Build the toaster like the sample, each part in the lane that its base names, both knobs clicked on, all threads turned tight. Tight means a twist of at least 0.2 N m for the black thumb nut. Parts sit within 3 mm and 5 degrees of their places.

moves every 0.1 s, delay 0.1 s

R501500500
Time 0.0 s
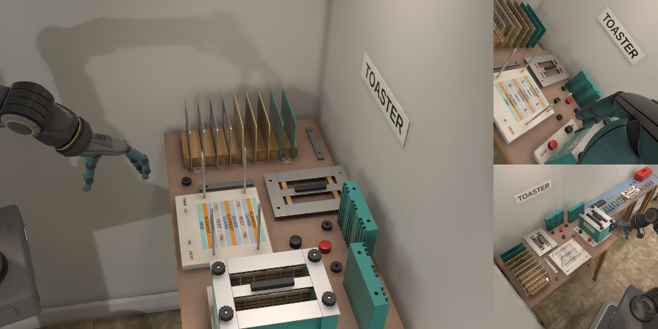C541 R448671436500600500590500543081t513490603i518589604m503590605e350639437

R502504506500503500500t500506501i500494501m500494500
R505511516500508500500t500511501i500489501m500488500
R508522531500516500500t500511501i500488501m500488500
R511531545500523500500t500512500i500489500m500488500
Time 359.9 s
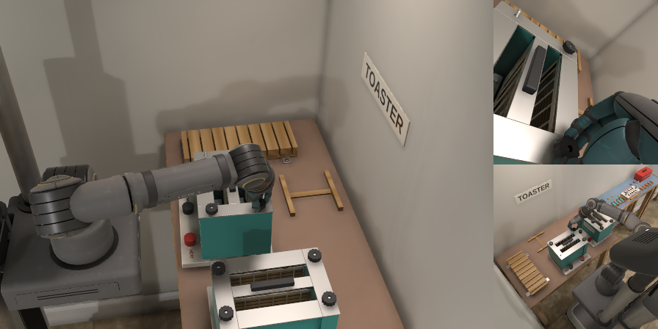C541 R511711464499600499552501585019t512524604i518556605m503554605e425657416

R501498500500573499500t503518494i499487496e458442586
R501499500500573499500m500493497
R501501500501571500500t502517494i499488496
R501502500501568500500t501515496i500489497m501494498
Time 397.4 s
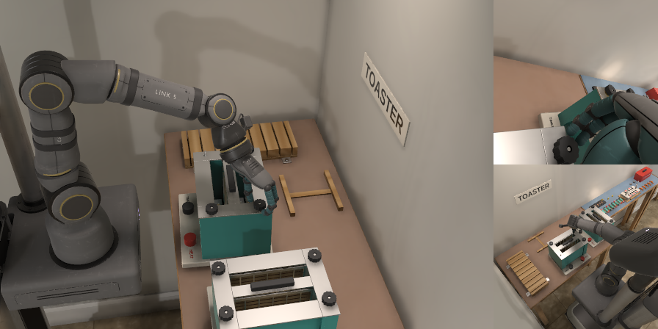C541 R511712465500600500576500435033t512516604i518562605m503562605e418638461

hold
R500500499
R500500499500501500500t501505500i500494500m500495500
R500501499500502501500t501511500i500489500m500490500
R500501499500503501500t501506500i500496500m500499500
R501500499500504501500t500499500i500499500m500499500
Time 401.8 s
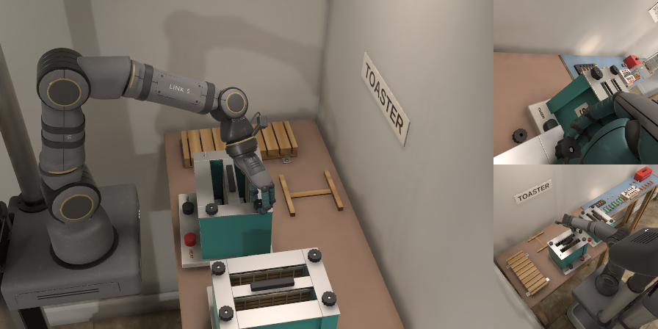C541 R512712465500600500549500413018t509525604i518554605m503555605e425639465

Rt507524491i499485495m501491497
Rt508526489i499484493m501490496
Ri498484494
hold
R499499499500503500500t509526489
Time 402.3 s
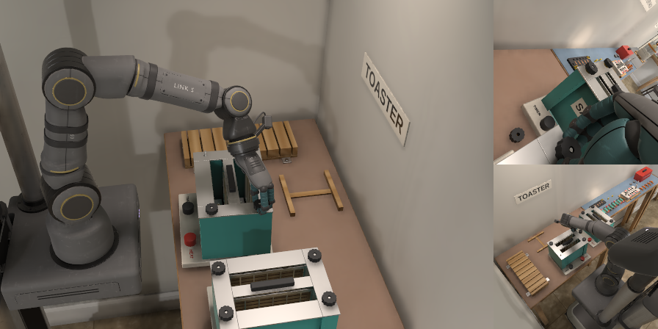C541 R512712465500600500547500412017t509525604i518554605m504555605e426639465

R499499499500506500500
R499500499500509501500
R500500499500508501500
R499499499500506501500
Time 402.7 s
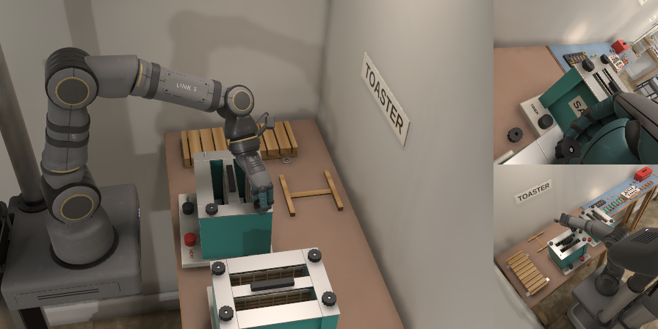C541 R512712465500600500540500408017t510525604i518554605m504555605e428640466

R499499499500504500500
hold
hold
hold
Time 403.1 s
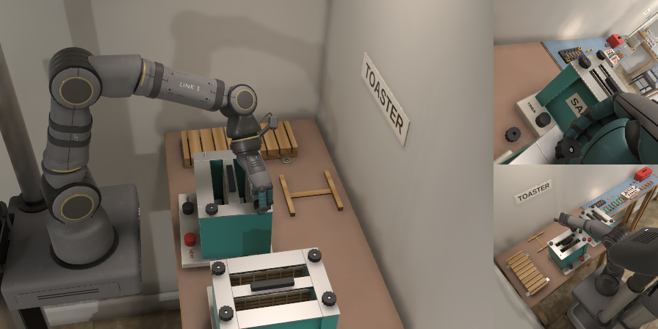C541 R512712465500600500537500407017t510525604i518554605m504555605e428640467

R499499499500504500500t510526489
R499499499500508500500
R499500499500511500500
R499500499500512500500
hold
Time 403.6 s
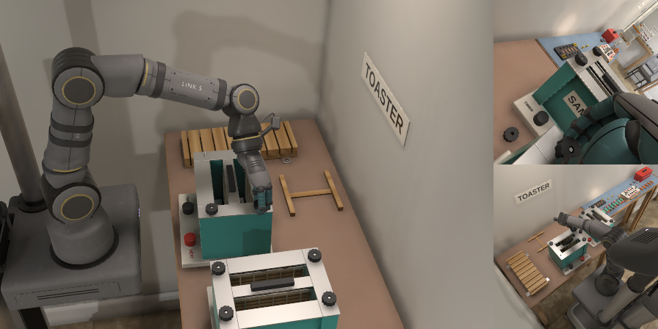C541 R512712465500600500529500404017t511525604i518554605m504555605e430640468

hold
hold
hold
R499499499500505501500
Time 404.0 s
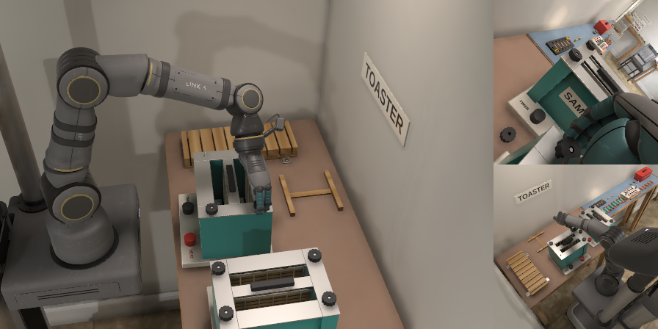C541 R512712465500600500525500403017t511525604i518554605m504555605e431640468

R499499499500509501500
R499499499500512501500
R499499499500512500500
Rt511526489i499483493
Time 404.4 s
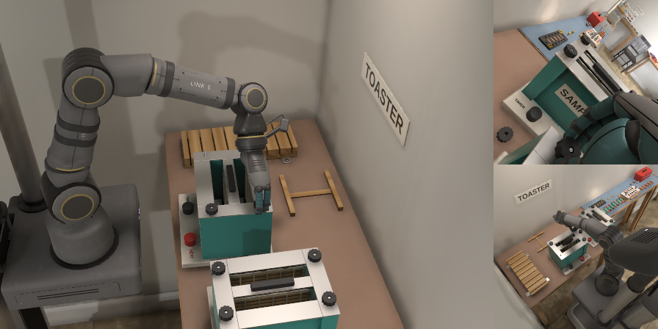C541 R512712465500600500514500401017t511525604i518554605m504555605e434641470

R499499500500505500500
hold
hold
hold
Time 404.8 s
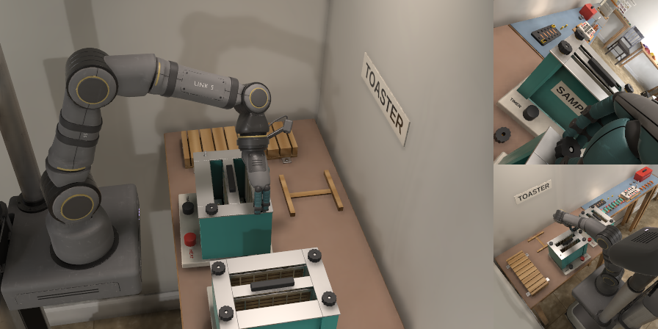C541 R512712465500600499510499401017t511525604i519554605m504555605e434642470

R499500499501505500500
R499500499501508500500
R499499500500512500500
R499499500500512500500
R499499500500509500500
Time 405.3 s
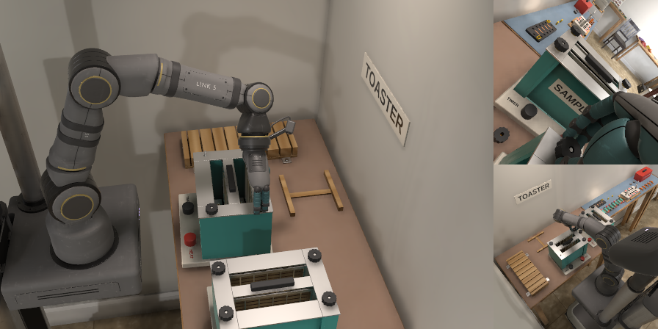C541 R512712465500600500502500400017t511525604i519554605m504555605e437642471

hold
Rt512527489m500489496
hold
hold
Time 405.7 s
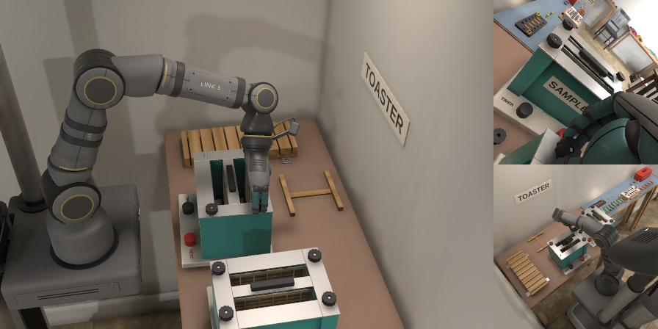C541 R512712465500600500497500400017t511525604i519554605m504555605e437643471

Rt507514496i498491497m500494498
Rt499500500i500499500m500499500
R499498500t500499500i500501500m500501500
R499495500t501499500i500502500m500502500
R499484500t501498500i500502500m500502500
R500470499500499500500t501498500i500502500m500503500
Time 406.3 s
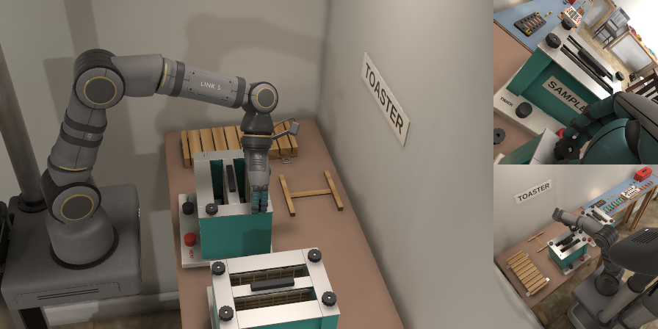C541 R512711465500600500496500400022t511523605i520557605m504557605e437643471

R502453498500492501500t501491500i499507500m500507500
R504445497500483502500t501493500i499506500m500505500
R506457496500472503500
R508478495499463504500t501498500i499501500
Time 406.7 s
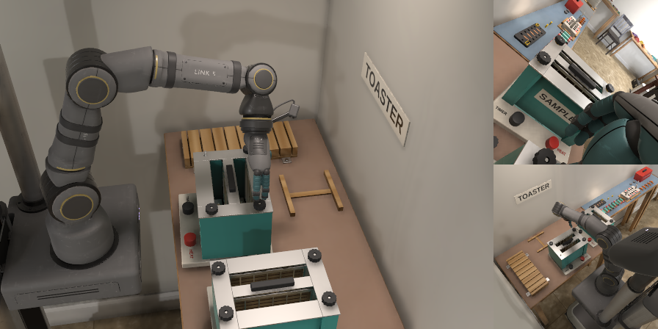C541 R512696465499600500508500400034t512516605i519563605m504563606e432641469

R510499494499457505500
R510509494498455504500
R510514494498454504500
R509515494497454503500
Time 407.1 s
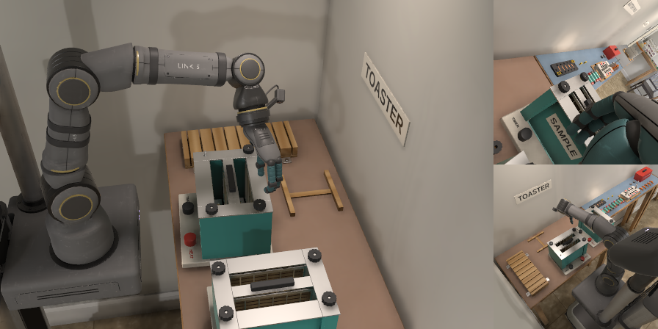C541 R515695463494600497553500415036t513515605i518563605m504563606e425639464

R510515494497454503500
R509515494497455503500
R509515494496455502500
R509515494496455502500
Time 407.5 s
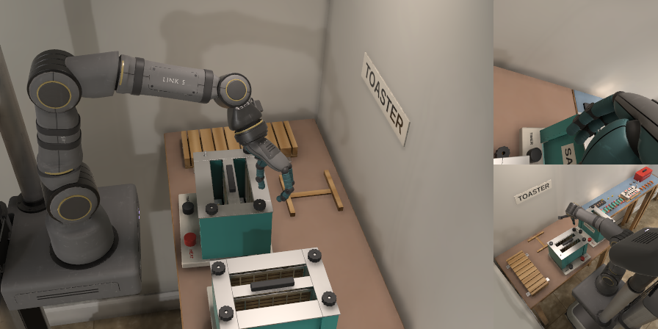C541 R518700461494599490589501455036t513515605i518563605m504563606e420638461

R509516495496454501500
R509515495496454500500
R508515494496455499500
R508514493496456499500
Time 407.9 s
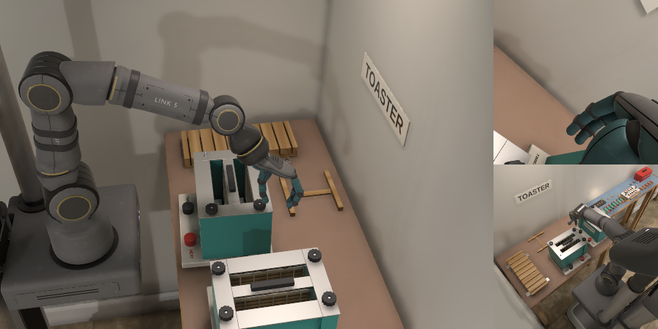C541 R521706459500599484600501506036t513515605i518563605m504563606e420638460

R508515493495456498500
R509516493496455498500
R509525494496455497500
R509537494497456496500e544510510
